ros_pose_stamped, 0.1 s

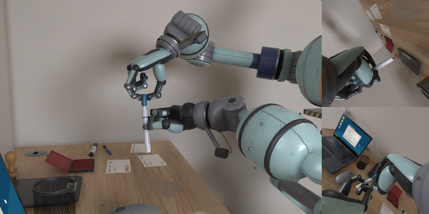R 615 -8 243, 9 5 -99, 96 26 10, 2, tips 18 34 106, 19 57 108, 6 45 63, -10 43 56. L 621 -1 188, 100 -2 -6, 2 99 14, 2, tips 18 -34 106, 19 -57 107, 6 -45 63, -10 -43 56. Camera 703 724 340, -17 -97 -15, -98 18 0
right_pose: {position: {x: 0.6150, y: -0.0078, z: 0.2432}, orientation: {x: 0.608, y: 0.792, z: 0.049, w: 0.022}}
right_gripper: {position: 0.0020}
right_thumb: {thumb_x: 0.0176, thumb_y: 0.0339, thumb_z: 0.1061}
right_index: {index_x: 0.0187, index_y: 0.0570, index_z: 0.1084}
right_middle: {middle_x: 0.0062, middle_y: 0.0448, middle_z: 0.0629}
right_ring: {ring_x: -0.0101, ring_y: 0.0434, ring_z: 0.0559}
left_pose: {position: {x: 0.6207, y: -0.0015, z: 0.1880}, orientation: {x: 0.055, y: 0.725, z: 0.042, w: 0.686}}
left_gripper: {position: 0.0018}
left_thumb: {thumb_x: 0.0181, thumb_y: -0.0339, thumb_z: 0.1062}
left_index: {index_x: 0.0191, index_y: -0.0566, index_z: 0.1071}
left_middle: {middle_x: 0.0064, middle_y: -0.0448, middle_z: 0.0631}
left_ring: {ring_x: -0.0102, ring_y: -0.0426, ring_z: 0.0561}

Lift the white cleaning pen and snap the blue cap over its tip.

right_pose: {position: {x: 0.6144, y: -0.0084, z: 0.2413}, orientation: {x: 0.609, y: 0.792, z: 0.050, w: 0.016}}
right_gripper: {position: 0.0000}
right_thumb: {thumb_x: 0.0176, thumb_y: 0.0369, thumb_z: 0.1051}
right_index: {index_x: 0.0197, index_y: 0.0510, index_z: 0.1054}
right_ring: {ring_x: -0.0101, ring_y: 0.0430, ring_z: 0.0559}
left_pose: {position: {x: 0.6206, y: -0.0015, z: 0.1881}, orientation: {x: 0.055, y: 0.725, z: 0.042, w: 0.686}}
left_gripper: {position: 0.0000}
left_thumb: {thumb_x: 0.0181, thumb_y: -0.0380, thumb_z: 0.1041}
left_index: {index_x: 0.0198, index_y: -0.0519, index_z: 0.1045}
left_middle: {middle_x: 0.0064, middle_y: -0.0449, middle_z: 0.0631}
left_ring: {ring_x: -0.0102, ring_y: -0.0427, ring_z: 0.0560}
